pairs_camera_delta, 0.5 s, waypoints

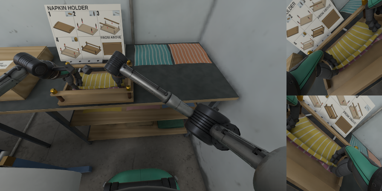R -121 -62 583, -1 61 79, -17 -78 60, 10, tips 15 33 124, 24 57 125, 6 58 125, -10 40 66, -21 39 59. L -326 -46 569, 0 66 75, -5 75 -66, 7, tips 15 -36 125, 24 -58 126, 6 -59 126, -10 -40 66, -21 -39 60. Base. Head -4 44. Camera 468, 1 -61 -79

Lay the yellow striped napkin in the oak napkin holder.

R: position x=+0 y=-4 z=-1 grip=-10 thumb thumb_x=+0 thumb_y=+7 thumb_z=+0 index index_x=+0 index_y=-9 index_z=+0 middle middle_x=+0 middle_y=-9 middle_z=+0 ring ring_x=+0 ring_y=-1 ring_z=+0 little little_x=+0 little_y=+0 little_z=+0 | L: position x=+0 y=-4 z=+1 grip=-7 thumb thumb_x=+0 thumb_y=-9 thumb_z=-1 index index_x=+0 index_y=+11 index_z=-1 middle middle_x=+0 middle_y=+11 middle_z=-1 ring ring_x=+0 ring_y=+0 ring_z=+0 little little_x=+0 little_y=+0 little_z=+0 | base forward=+0 left=+0 turn_left=+0.0
